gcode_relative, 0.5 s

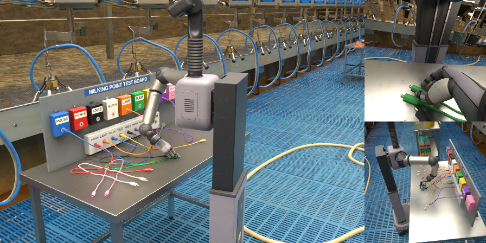R 213 -186 818, -44 -45 -78, -72 69 0, 5, tips 14 27 104, 13 52 105, 5 37 62, -8 34 55. Base. Camera -414 1398 1530, 33 -89 -30, -94 -35 0

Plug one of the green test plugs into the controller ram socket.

G91 G1 X-0.7 Y-0.5 Z-4.9 A0.0 B0.0 C0.0 S9.8
M100 (thumb) 0.7 -0.9 -0.2
